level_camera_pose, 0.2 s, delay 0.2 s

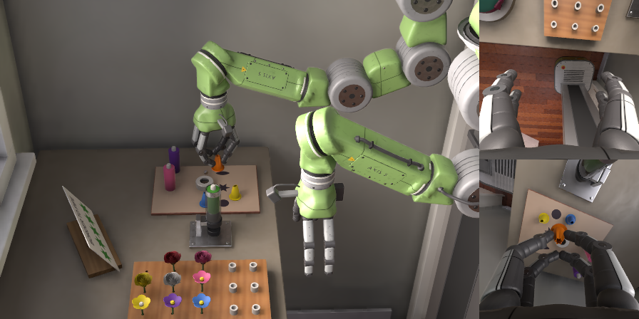R -53 1034 1377, 0 100 0, -91 0 -41, 12, tips 18 -14 146, 18 14 146, -18 6 143, -18 -7 143. L 142 961 1010, 0 100 0, -8 0 100, 126, tips 18 74 147, 18 -74 147, -18 -74 147, -18 74 147. Base. Camera 1168, 0 60 80, 100 0 0
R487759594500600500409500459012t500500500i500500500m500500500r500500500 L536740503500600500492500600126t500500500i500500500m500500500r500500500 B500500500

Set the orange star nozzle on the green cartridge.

R485746575500600500409500459000t500510496i500485494m500495498r500505498
